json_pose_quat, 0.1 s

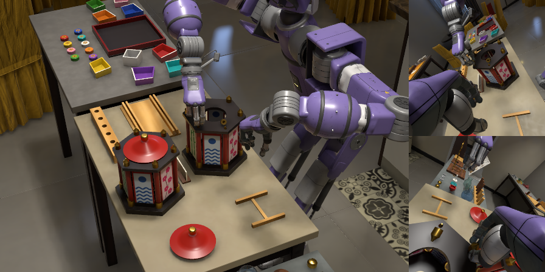R 411 37 172, 0 0 -100, 34 94 0, 11, tips 15 33 124, 24 59 126, 7 58 125, -10 42 56. L 347 293 223, 0 0 -100, -34 94 0, 31, tips 15 -24 125, 24 -70 125, 6 -70 126, -10 -41 66. Base. Camera 977 1424 1270, -31 -73 -61, -92 40 -2
{"right": {"position": [0.411, 0.037, 0.172], "rotation": [0.000, 0.174, 0.985, 0.001], "gripper": 0.011, "thumb": [0.015, 0.033, 0.124], "index": [0.024, 0.059, 0.126], "middle": [0.007, 0.058, 0.125], "ring": [-0.010, 0.042, 0.056]}, "left": {"position": [0.347, 0.293, 0.223], "rotation": [0.002, -0.173, 0.985, -0.001], "gripper": 0.031, "thumb": [0.015, -0.024, 0.125], "index": [0.024, -0.070, 0.125], "middle": [0.006, -0.070, 0.126], "ring": [-0.010, -0.041, 0.066]}, "base": [0.000, 0.000, 0.000]}

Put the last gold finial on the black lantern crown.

{"right": {"position": [0.413, 0.036, 0.170], "gripper": 0.000, "thumb": [0.016, 0.041, 0.122], "index": [0.023, 0.054, 0.124], "middle": [0.006, 0.055, 0.124]}, "left": {"thumb": [0.015, -0.023, 0.125]}}
